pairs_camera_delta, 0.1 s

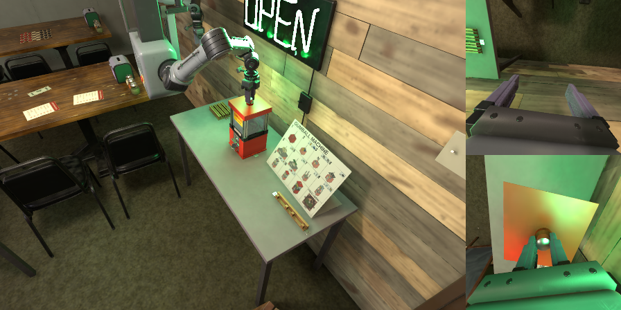R 90 -298 1429, 1 72 70, 62 -55 56, 27. L -246 -807 1971, 0 72 70, -41 -64 66, 94. Base. Camera 1854, 0 -72 -70

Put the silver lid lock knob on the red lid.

R: rotation rx=+0.0 ry=+18.6 rz=+18.1 grip=-27 | base forward=+0 left=+0 turn_left=+0.0
